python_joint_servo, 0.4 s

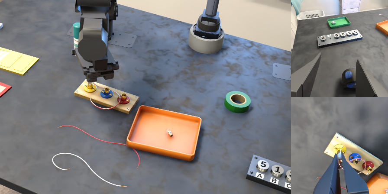R joints 16 7 114 59 91 -20, 310 -245 49, 2 -1 -100, -58 81 -2, 10. L joints -54 -28 164 20 27 105, 297 334 105, 83 -37 -42, -48 -86 -19, 75. Camera 1079 53 705, -74 -15 -66, -25 97 6
right.servo_j([0.284, 0.121, 1.984, 1.022, 1.588, -0.340])
right.gripper.move(0.010)
left.servo_j([-0.940, -0.492, 2.856, 0.355, 0.478, 1.830])
left.gripper.move(0.075)

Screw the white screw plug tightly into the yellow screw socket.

right.servo_j([0.164, 0.126, 1.979, 1.032, 1.587, 0.420])
right.gripper.move(0.006)
